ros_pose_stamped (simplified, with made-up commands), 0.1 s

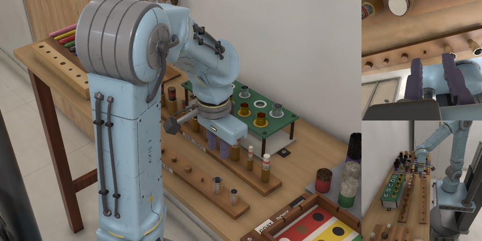R 341 129 95, 0 0 -100, 0 -100 0, 26. Base. Camera -193 -477 765, 48 64 -60, 78 -63 -5
pose: {position: {x: 0.3412, y: 0.1290, z: 0.0947}, orientation: {x: 1.000, y: -0.002, z: 0.002, w: 0.001}}
gripper: {position: 0.0260}
base: {forward: 0.0000, left: 0.0000, turn_left: 0.000}

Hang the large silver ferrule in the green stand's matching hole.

pose: {position: {x: 0.3176, y: 0.1045, z: 0.0813}, orientation: {x: 1.000, y: -0.002, z: 0.001, w: 0.003}}
